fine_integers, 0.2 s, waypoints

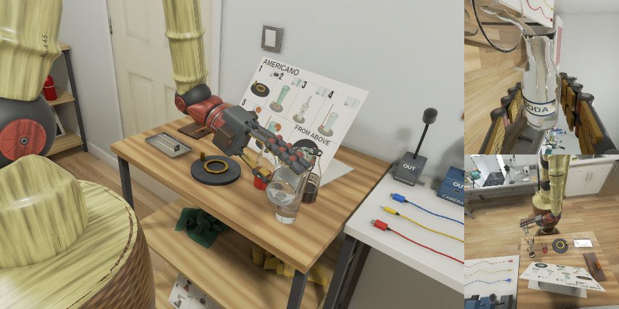R 401 -250 189, -3 -95 -31, 7 -31 95, 54. Base. Camera -89 -466 535, 70 51 -50, 61 -79 6
40095,-25033,18940,18833,403,-781,5399,0,0,0

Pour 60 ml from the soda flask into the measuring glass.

40122,-25023,18972,18827,404,-782,4431,4,-3,1
